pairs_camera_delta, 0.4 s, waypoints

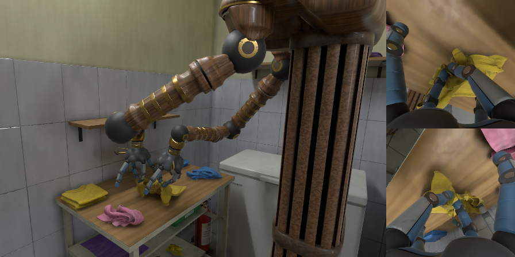R -145 271 1114, -30 88 35, -76 -45 47, 1, tips 0 -7 180, 115 0 177, 0 14 180, -115 0 177. L -294 270 1205, -3 98 17, -68 -14 71, 1, tips 0 6 180, 115 0 177, 0 -15 179, -123 0 175. Base. Camera 592, 3 -98 -17

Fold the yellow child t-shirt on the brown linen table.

R: position x=+13 y=-49 z=+0 rotation rx=-0.9 ry=+0.8 rz=-1.8 grip=-1 thumb thumb_x=+0 thumb_y=+10 thumb_z=-5 index index_x=+0 index_y=+0 index_z=+0 middle middle_x=+0 middle_y=-14 middle_z=-8 ring ring_x=+0 ring_y=+0 ring_z=+0 | L: position x=+6 y=-54 z=+10 rotation rx=+0.1 ry=-4.8 rz=-1.2 grip=-1 thumb thumb_x=+0 thumb_y=-10 thumb_z=-6 index index_x=+0 index_y=+0 index_z=+0 middle middle_x=+0 middle_y=+13 middle_z=-7 ring ring_x=-6 ring_y=+0 ring_z=-4 | base forward=+0 left=+0 turn_left=+0.0
